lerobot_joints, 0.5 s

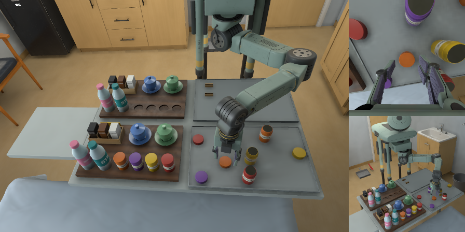R joints -51 96 84 95 84 96 142, 758 29 56, 0 1 -100, 12 99 1, 57. Torso joints 602. Base. Camera 1206 -3 804, -63 -19 -76, -18 98 -10
{"j1.pos": -50.7, "j2.pos": 96.0, "j3.pos": 83.7, "j4.pos": 94.7, "j5.pos": 83.7, "j6.pos": 96.2, "j7.pos": 142.2, "grip.pos": 48, "t1.pos": 602.2, "forward.pos": 0.0, "left.pos": 0.0, "turn_left.pos": 0.0}

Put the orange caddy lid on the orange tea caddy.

{"j1.pos": -51.0, "j2.pos": 94.2, "j3.pos": 85.6, "j4.pos": 95.7, "j5.pos": 85.5, "j6.pos": 94.3, "j7.pos": 141.9, "grip.pos": 48, "t1.pos": 602.3, "forward.pos": -0.2, "left.pos": 0.0, "turn_left.pos": 0.0}
